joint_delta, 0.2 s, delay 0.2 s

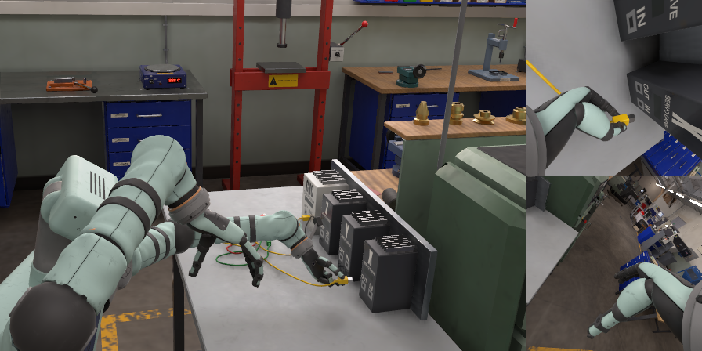R joints 153 60 -79 101 -112 120 -146, 401 -60 415, 0 0 -100, 100 0 0, 81, tips 13 -10 103, 18 89 104, 3 90 105. L joints 31 78 -9 67 130 -65 136, 611 537 80, 82 -56 -5, -5 -17 98, 2, tips 13 -29 104, 14 -49 105, 6 -37 53. Torso joints 173. Base. Camera 537 -912 914, -9 93 -36, 99 11 4

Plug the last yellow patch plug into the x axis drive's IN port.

L577458430451475516619498t502479491i504523489m500500501 B500500500
